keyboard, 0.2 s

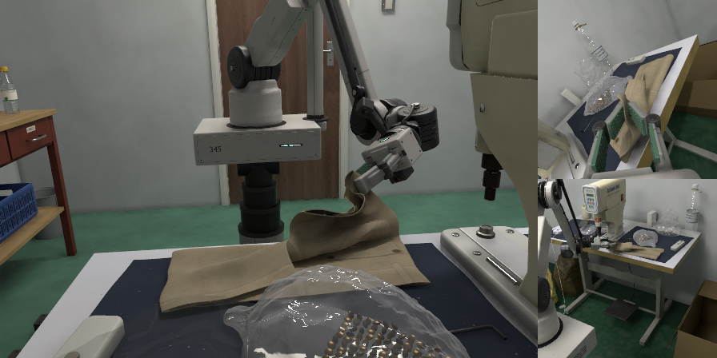R 127 203 630, -61 21 -77, -65 43 63, 3. Base. Camera 1036, -1 28 96, 100 4 0

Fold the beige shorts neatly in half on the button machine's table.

> d8 r8 s15 i7 q6 j8 x3
